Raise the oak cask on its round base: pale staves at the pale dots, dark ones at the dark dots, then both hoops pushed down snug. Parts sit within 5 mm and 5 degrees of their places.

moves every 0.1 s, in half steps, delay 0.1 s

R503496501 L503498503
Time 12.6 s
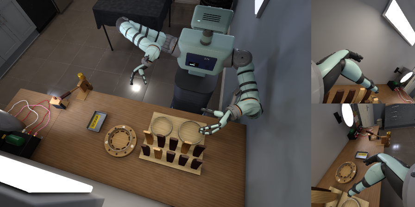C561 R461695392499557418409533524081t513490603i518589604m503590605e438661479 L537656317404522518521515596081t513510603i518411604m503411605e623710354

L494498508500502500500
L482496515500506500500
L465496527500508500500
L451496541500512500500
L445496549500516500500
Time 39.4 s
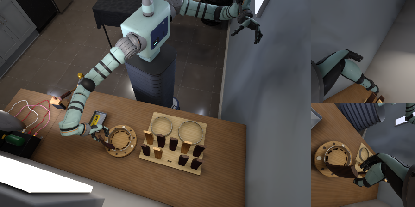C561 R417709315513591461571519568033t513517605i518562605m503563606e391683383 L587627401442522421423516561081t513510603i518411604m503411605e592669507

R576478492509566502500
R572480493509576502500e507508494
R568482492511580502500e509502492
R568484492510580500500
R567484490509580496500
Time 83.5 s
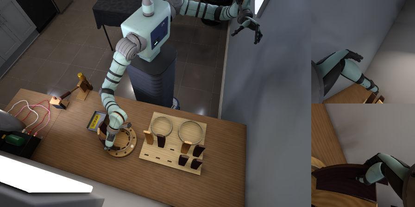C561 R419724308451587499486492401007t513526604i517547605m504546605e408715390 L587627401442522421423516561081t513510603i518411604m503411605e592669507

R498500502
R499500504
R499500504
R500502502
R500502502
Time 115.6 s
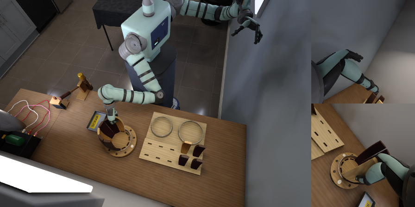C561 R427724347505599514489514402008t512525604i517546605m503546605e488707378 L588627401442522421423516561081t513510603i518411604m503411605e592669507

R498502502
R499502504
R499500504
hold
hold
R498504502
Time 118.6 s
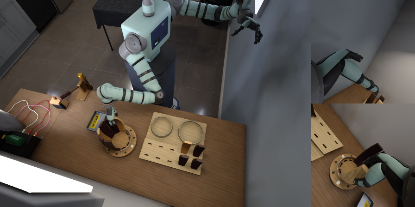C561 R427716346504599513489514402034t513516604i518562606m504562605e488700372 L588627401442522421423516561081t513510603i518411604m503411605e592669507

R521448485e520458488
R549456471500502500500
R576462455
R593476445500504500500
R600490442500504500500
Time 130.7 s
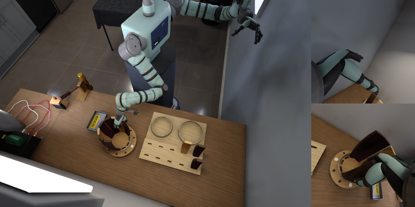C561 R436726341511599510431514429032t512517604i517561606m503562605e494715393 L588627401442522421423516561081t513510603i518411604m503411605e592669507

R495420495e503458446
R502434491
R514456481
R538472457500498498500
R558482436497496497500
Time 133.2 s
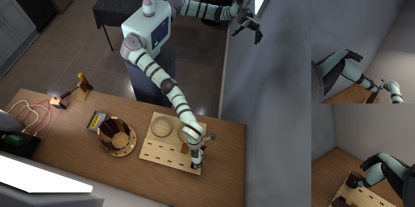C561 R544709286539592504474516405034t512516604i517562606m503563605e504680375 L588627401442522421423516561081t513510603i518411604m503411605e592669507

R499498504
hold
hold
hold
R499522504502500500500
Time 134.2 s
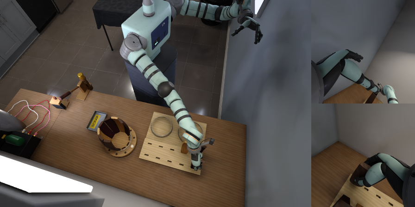C561 R544728287541591508475520405027t513520604i517558606m503560605e500685373 L588627401442522421423516561081t513510603i518411604m503411605e592669507

R497516503t500503500i500494500m500495500
Rt500504500i500494500m500495500
Ri500494500m500495500
Rt500504500i500494500m500495500
Rt500504500i500493500m500495500
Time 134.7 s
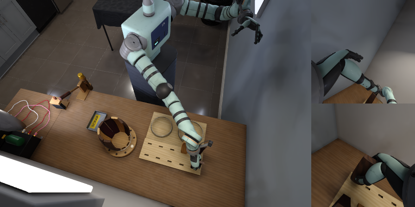C561 R544730286541591509475521406014t513524604i517550606m503552605e499685372 L588627401442522421423516561081t513510603i518411604m503411605e592669507

Rt500504500i500493500m500495500
Rt500499500i500497499m500495500
Ri500499499m500495500
Ri500499499m500494500
Rt500506499i500496499m500499499
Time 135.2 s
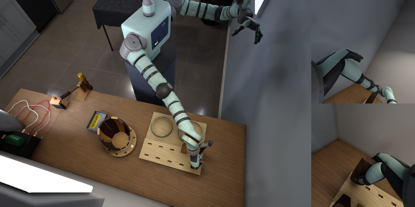C561 R544730286541591509475521406011t512521605i517544606m503545606e499685372 L588627401442522421423516561081t513510603i518411604m503411605e592669507

Rt501512498i500492498m500499499
Rt502518495i499490496m500498497
R497496505t502518495i499488496
Rm500496498
Ri499487495
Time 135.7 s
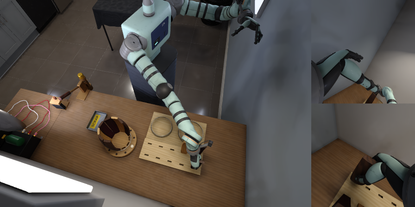C561 R544730286541591509474521406008t513524605i518544606m503546605e499685372 L588627401442522421423516561081t513510603i518411604m503411605e592669507

hold
hold
R499494504
R499488504
R497478505
R497462505
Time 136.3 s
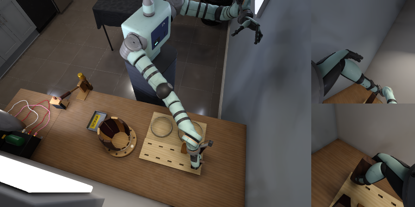C561 R544729286541591509475521406008t512524605i517543606m503545605e499685373 L588627401442522421423516561081t513510603i518411604m503411605e592669507

R497450505
R497452505
R499462504
R499478504
R497490503
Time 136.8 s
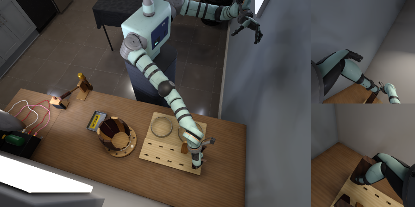C561 R544719287541591509475521406008t512524605i517543606m503545605e502682373 L588627401442522421423516561081t513510603i518411604m503411605e592669507

hold
hold
hold
hold
R497494507
hold
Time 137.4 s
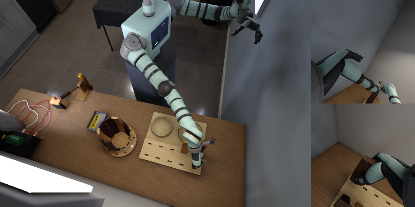C561 R544719287541591509475521406008t512524605i517543606m503545605e502682373 L588627401442522421423516561081t513510603i518411604m503411605e592669507

hold
hold
R482486504500502498500
R460478504500506498500
R436478506500518500500
R417482505500534502500
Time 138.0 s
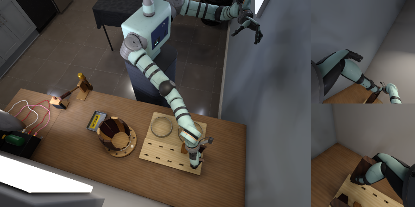C561 R538717287542590507471521407008t512524605i517543606m503545605e503686376 L588627401442522421423516561081t513510603i518411604m503411605e592669507

R414492508500548502500
R418504509500556502500
R422508510500560502500
R423504512500560502500
R422498517498562502500
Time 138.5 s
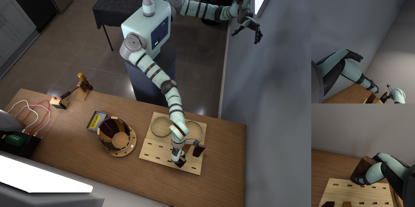C561 R516717288540591487431521431008t512524605i517543606m503545605e505692382 L588627401442522421423516561081t513510603i518411604m503411605e592669507

R422494519498562502500
R423492521500562502500
R423490523500562502500
R423488523500560502500
R425486522500560502500
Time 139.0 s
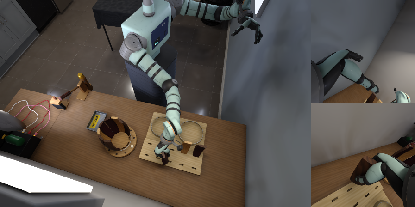C561 R494716292526591467404520481008t512524605i517543606m503545605e507691384 L588627401442522421423516561081t513510603i518411604m503411605e592669507

R425486522500562502500
R423486523500562502500
R423486525500560502500
R421486525500560502500i500489496m501498499
R423486523500562500500
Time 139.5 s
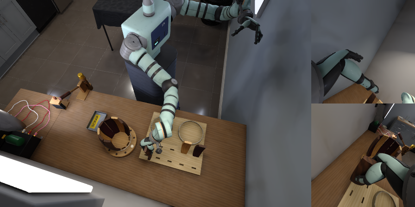C561 R473713298503591458409520536008t512524605i517543606m503545605e506685378 L588627401442522421423516561081t513510603i518411604m503411605e592669507

R423486523500562500500
R421486525502560502500
R420486525502558502500i498490496m500496498
R414488529500552500500
R411492531500544500500
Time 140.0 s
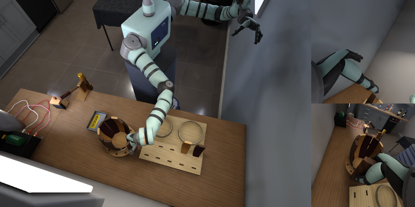C561 R450711304481591464443520580008t511524605i519543606m504547605e498677368 L588627401442522421423516561081t513510603i518411604m503411605e592669507

R420502529500526502500t504517495e467512478
R438514524500510502500e476530491
R465522516
R488526509
R499514504500500500500t505517495
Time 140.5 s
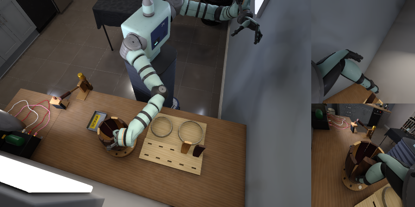C561 R433715309474591468458519589008t511524605i519543606m504546605e492682366 L587627401442522421423516561081t513510603i518411604m503411605e592669507

R501502504
hold
hold
R495496505500504498500
R493498508502508498500
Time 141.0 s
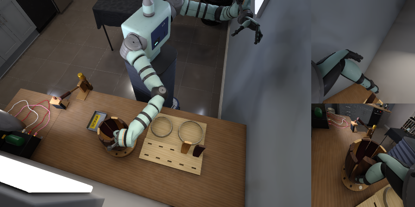C561 R433717310474591468458519589008t512524605i519543606m504546605e492682366 L588627401442522421423516561081t513510603i518411604m503411605e592669507

R492502510501508496500
R492506510501508496500
R493510508502506498500
R497514507502504498500t505518494
R499514506
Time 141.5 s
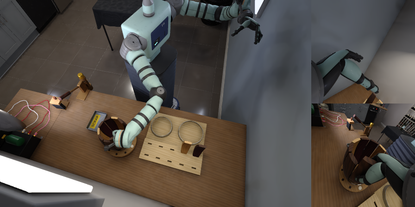C561 R431720311475592471465519592008t512524605i519543606m504546605e490681364 L587627401442522421423516561081t513510603i518411604m503411605e592669507

R499512504
R498508502
R498506502
R501504504
R501502504
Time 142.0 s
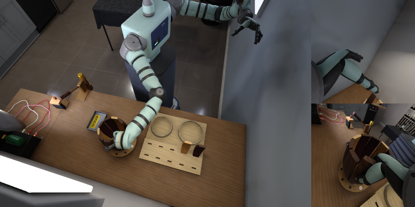C561 R431723311475593472466519592008t513524605i519543606m504546605e490683365 L588627401442522421423516561081t513510603i518411604m503411605e592669507

R499500504
R499500504
hold
R500498502
hold
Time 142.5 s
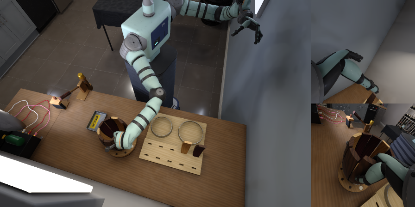C561 R431725311475593472465519592008t513524605i519543606m504546605e490684365 L588627401442522421423516561081t513510603i518411604m503411605e592669507

hold
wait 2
Rt506518495i498489496
hold
hold
R501502504
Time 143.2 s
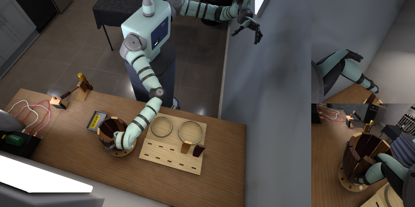C561 R431725311475593472465519592008t513524605i518543606m504546605e490684365 L588627401442522421423516561081t513510603i518411604m503411605e592669507

R501510504
R498514502
R498514502
R498508502
R499504504t504514496i499492497m500497499
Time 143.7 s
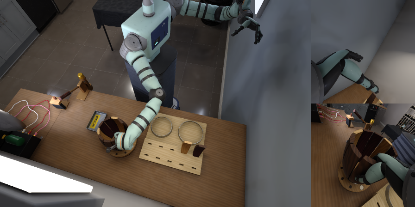C561 R431728311475593472465519592008t513524605i518543606m504546605e489686365 L588627401442522421423516561081t513510603i518411604m503411605e592669507

Rt501505499i500497499m500499500
R501496504t500499500i500501500m500501500
Rt500499500m500501500
Rt501499500i500502501m500502500
Rt501499500i500504501m500503500
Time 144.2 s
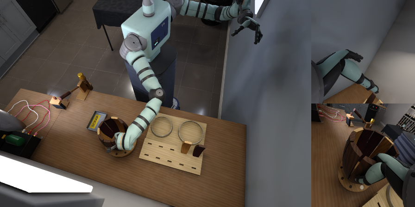C561 R432729311475593472465519592012t512521605i518544606m504548605e489686365 L588627401442522421423516561081t513510603i518411604m503411605e592669507

Rt501496500i500507500m500507500
Rt501491499i500519499m500512500
Rt500493499i499518499
Rt500497499i500512499
Rt499502500m500503500
Rt499504500i500499500
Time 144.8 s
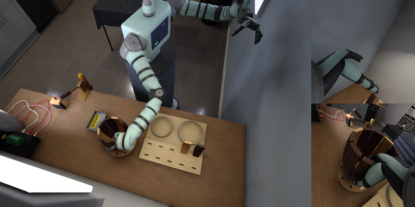C561 R432729311475593472465519592033t513515604i518562605m504560605e489686365 L588627401442522421423516561081t513510603i518411604m503411605e592669507

hold
Rt500502500
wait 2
R499474504t500498500i500502500m500502500
R497448507
R496418509
R496396511
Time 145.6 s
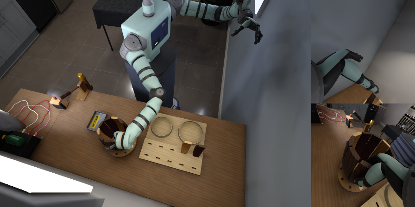C561 R431721312475593472465519592033t512516604i518562606m504562605e491680364 L587627401442522421423516561081t513510603i518411604m503411605e592669507

R506400509498494502500
R521416504498484502500
R549444498498468502500
R574472490499452504500e545524539
R587492485497438507500
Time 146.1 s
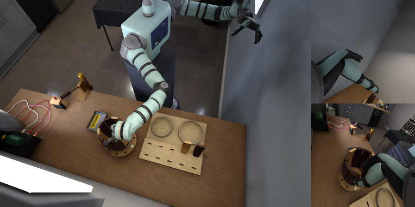C561 R439700312480592466449520584034t512516604i518563606m504562605e499676369 L587627401442522421423516561081t513510603i518411604m503411605e592669507

R589502485497430505500
R589508485497428505500
R587510485495428503500
R587510485494428501500
R587512485494428501500e510548545
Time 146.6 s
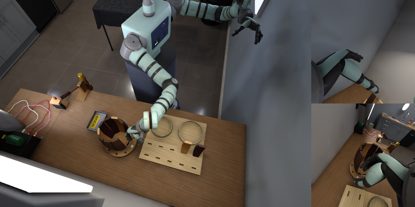C561 R465702306502590456407518532034t512516604i518563606m504562605e509689385 L588627401442522421423516561081t513510603i518411604m503411605e592669507

R587512485492428502500
R587512485494426499500
R587512487494426499500
R588510491493428497500
R589504495493428495500
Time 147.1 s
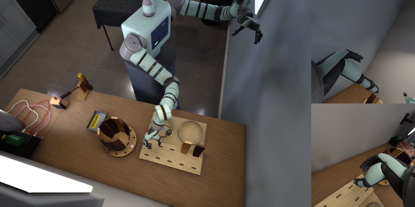C561 R491706302531588463408516463034t512516604i518563606m504562605e509699394 L588627401442522421423516561081t513510603i518411604m503411605e592669507

R590500499495426495500e496514509
R589496503495426495500e496508501
R590496507494428493500e500498498
R591498515497436495500e502496502
R589502524499446494500e503498505
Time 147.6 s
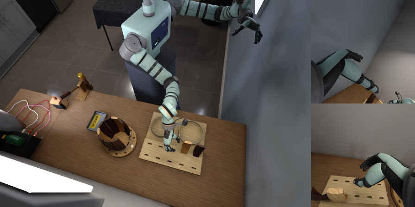C561 R518707304551585488454516413034t512516604i518563606m504562605e509700396 L588627401442522421423516561081t513510603i518411604m503411605e592669507

R569510526499466496500e498510509
R544514523499486496500e492520510
R521510514502494498500e493514506
hold
hold
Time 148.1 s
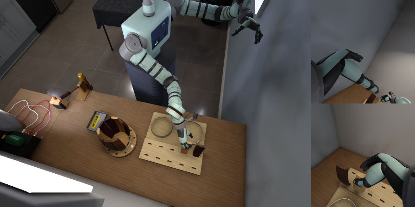C561 R532710309554584500475516405034t512516604i518563606m504563605e509703398 L588627401442521421423516561081t513510603i518411604m503411605e592669507

hold
hold
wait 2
R496498501
hold
R498496500
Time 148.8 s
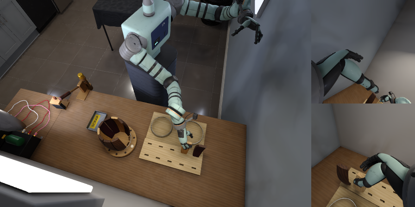C561 R532710309555584500475516405034t512516604i518563606m504563605e508703398 L588627401442522421423516561081t513510603i518411604m503411605e592669507

hold
hold
R499520504500502498500e484522501
R499546506t500503500i500497500m500498500e470540504
R498564502504500499500t501505499i500496499e470540504
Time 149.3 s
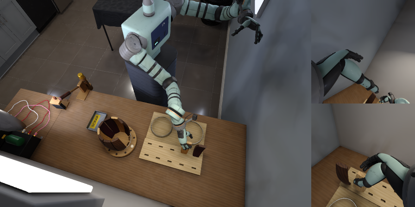C561 R532715309555584499474517405034t512516604i518562606m504562605e505707398 L588627401442522421423516561081t513510603i518411604m503411605e592669507

R496574499508500498500t500502500i500497500m500498500e472532502
R498562498505500497500t500504500i500495500m500495500
R498538500503500497500m500495500
R498518502t500504500i500495500m500495500
Rt500504500i500494500m500494500
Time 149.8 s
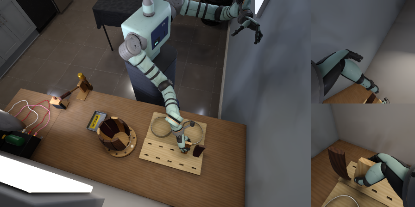C561 R532730309556583503474521406022t513521604i518556605m504556605e500713399 L588627401442522421423516561081t513510603i518411604m503411605e592669507

Rt500504500i500494500m500495500
Rt500504500i500494500m500494500
Rt500504500i500494500m500494500
Rt500504500i500494500m500494500
Rt499500500i500494500m500494500
